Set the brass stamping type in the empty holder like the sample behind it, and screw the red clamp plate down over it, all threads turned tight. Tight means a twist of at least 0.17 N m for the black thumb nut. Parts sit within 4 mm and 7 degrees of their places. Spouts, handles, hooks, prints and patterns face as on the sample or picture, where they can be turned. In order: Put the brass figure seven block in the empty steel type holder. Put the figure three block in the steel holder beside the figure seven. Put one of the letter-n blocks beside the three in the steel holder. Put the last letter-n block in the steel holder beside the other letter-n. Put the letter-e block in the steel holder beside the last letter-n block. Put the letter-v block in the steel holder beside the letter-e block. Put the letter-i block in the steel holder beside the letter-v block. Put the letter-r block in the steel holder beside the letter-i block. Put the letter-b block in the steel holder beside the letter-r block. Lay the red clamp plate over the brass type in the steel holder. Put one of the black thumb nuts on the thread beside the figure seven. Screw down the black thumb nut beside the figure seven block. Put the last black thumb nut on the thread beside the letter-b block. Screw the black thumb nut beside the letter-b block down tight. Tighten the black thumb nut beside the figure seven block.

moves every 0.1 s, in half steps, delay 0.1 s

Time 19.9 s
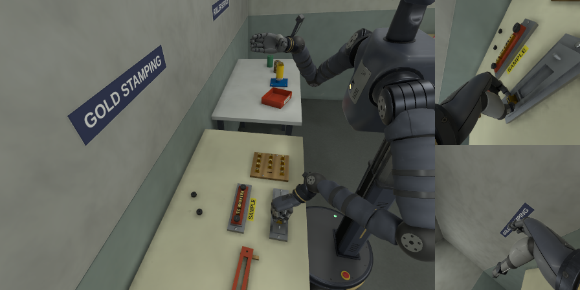C541 R541570470473483405407480530096t515488623i521606624m504606625r487607622l472604602e619643542 L543712373491594466597502477007t515469624i516438625m506455562r490457556l478458551e608642315

Li499495500m500501504l500501503
Lt500503500m500502508r500502507l501502506
Lr500500504l500501503
L500498500m500502504r500500504l500500503
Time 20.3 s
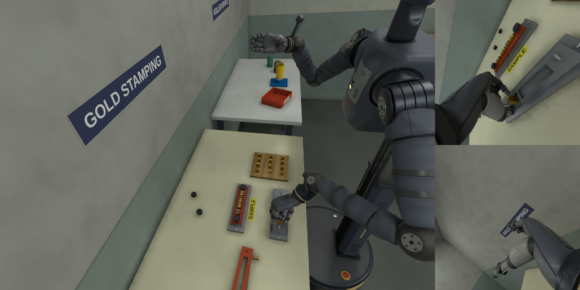C541 R541569470473483405407480530096t515488623i521606624m504606625r487607622l472604602e619643542 L543712373491594466597502477014t515474624i515432625m507456566r490459559l478459554e608642315

L500490500m500500502l500500502
L500478504m500500502r500500502
L502468524r500500502
L505464548502500500500m500499502l501500501
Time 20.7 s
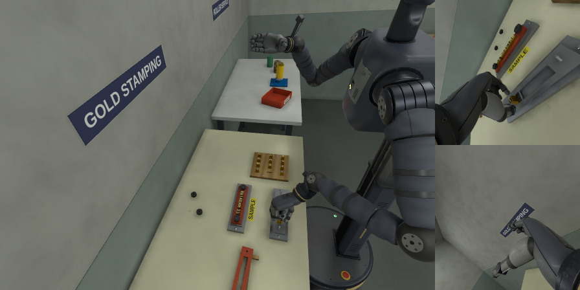C541 R541570470473483405407480530096t515488623i521606624m504606625r487607622l472604602e619643542 L543709373491594466597502477015t515475624i515432625m507458572r490459564l478460558e608642314

L507472576r500501501
L507484594e489560570
L507492600502502498500
L507498602
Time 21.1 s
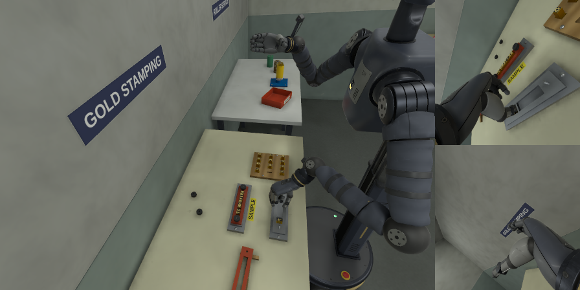C541 R541569470473483405407480530096t515488623i521606624m504606625r487607622l472604602e619643542 L545703388491594467597502477015t515475624i515432625m507457574r490460566l479460559e606651324

L507500602502500498500
L507500600504500500500
L507500600504500500500e487534590
L507500602502500498500e483528592
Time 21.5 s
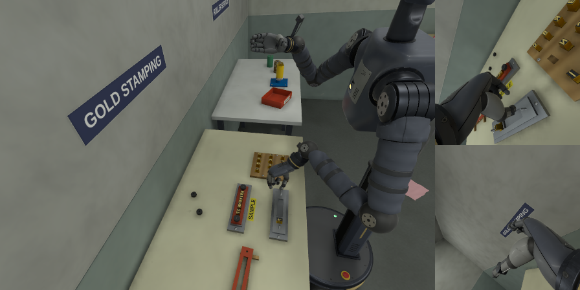C541 R541570470473483405407480530096t515488623i521606624m504606625r487607622l472604602e619643542 L546703411492595469597501477015t515475624i515432625m507457574r490460566l479460559e605662344

L507500602502500498500e487522592
L507500600504502498500e491516590
L509500600e491510590
L509500600504500500500e491504592
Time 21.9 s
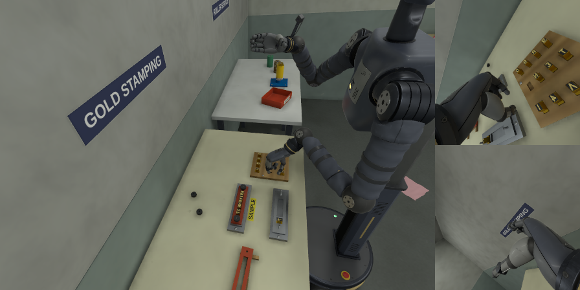C541 R541570470473483405407480530096t515488623i521606624m504606625r487607622l472604602e619643542 L547703430493595471597500477015t515475624i515432625m507457574r490460566l479460559e601667365

L509508600e493498590
L507516594502500498500e481490578
L505530568e465488549
L503542540e458490521
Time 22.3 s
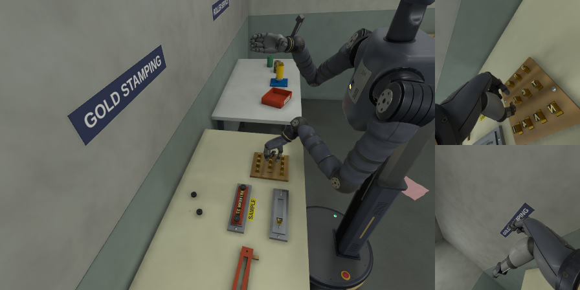C541 R541569470473483405407480530096t515488623i521606624m504606625r487607622l472604602e619643542 L549705455493596472597500476015t515475624i515432625m507457574r490460566l479460559e598667384

L500540516e468492502
L500526502e482496494
L500514496e492498492
hold
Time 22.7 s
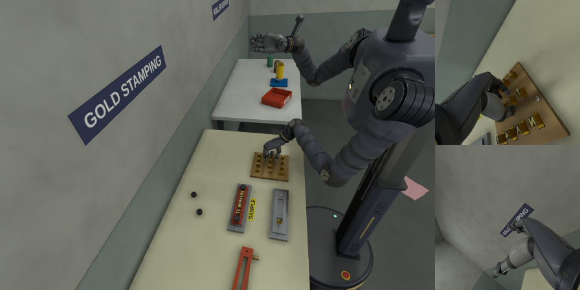C541 R541570470473483405407480530096t515488623i521606624m504606625r487607622l472604602e619643542 L549713460494596473597500476015t515475624i515432625m507457574r490460566l479460559e592665387

hold
hold
Lt500497500i500504500
Lt500496500i500505500
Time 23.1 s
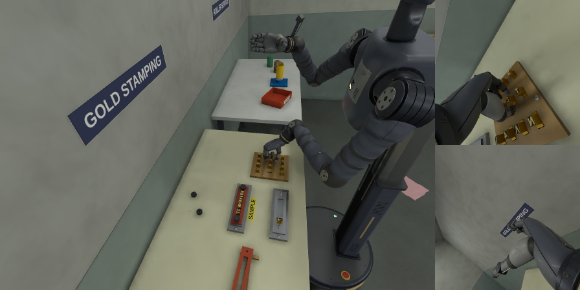C541 R541570470473483405407480530096t515488623i521606624m504606625r487607622l472604602e619643542 L550713460494596473597500476015t515475624i515432625m507457574r490460566l479460559e591665387

Li500505500
Lt500497500i501505500
Lt500497500i501505500
Lt500497500i501505500
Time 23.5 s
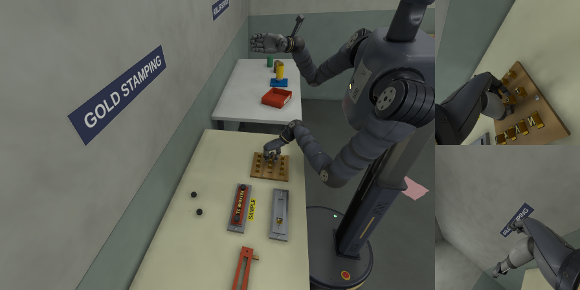C541 R541570470473483405407480530096t515488623i521606624m504606625r487607622l472604602e619643542 L550713460494596473597500476009t515471624i515437625m507457574r490460566l479460559e591665387

Lt500497500i500505500
Lt500499500i499500500
Lt500497499i500504498
Lt500493498i501508497m500500498r500500497l500500498
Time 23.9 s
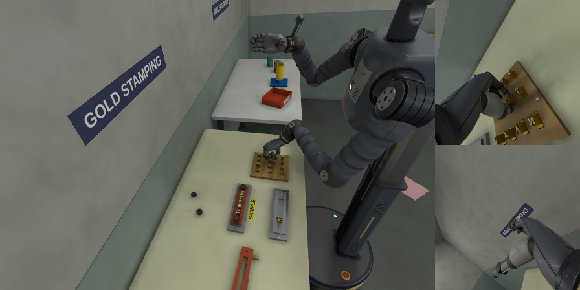C541 R541570470473483405407480530096t515488623i521606624m504606625r487607622l472604602e619643542 L550713460494596473597500476005t515469624i516441626m507457574r490460566l479460559e591665387

L500498500t501490497i502512496m500500497
L500488500t501490497i502511497m500500497r500500497l500500497
L502474498502502500500t501490497m500500497r500500497
L500458484502512500500m500500497r500500497l501499498
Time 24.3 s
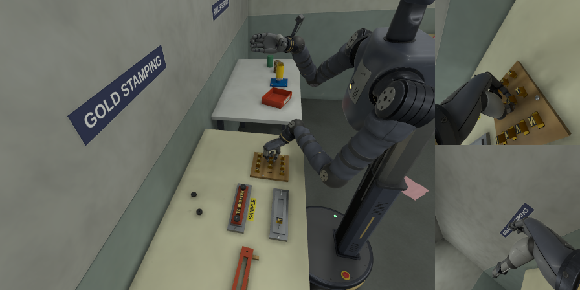C541 R541570470473483405407480530096t515488623i521606624m504606625r487607622l472604602e619643542 L549712460494596473597500476004t515468624i516442625m507457571r490460563l479460557e591665387

L499450464500526500500m500500497r500500497l501499498
L497458444498544500500m500500497r500500497l500499498
L497472430500558500500e460484377
L495484428500564500500m500500497r500499497l500500498
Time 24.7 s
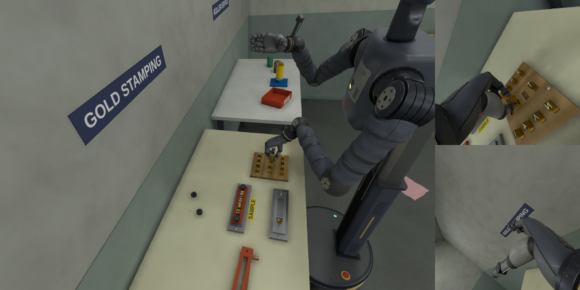C541 R541570471473483405407480530096t515488623i521606624m504606625r487607622l472604602e619643542 L549703453489596475591500458003t515468624i516442626m507457568r490460560l479459554e588665375

L497492432500564500500
L499498438500564500500m500500497l500499498
L497498442500564500500m500499498r499499499
L497500444500564498500
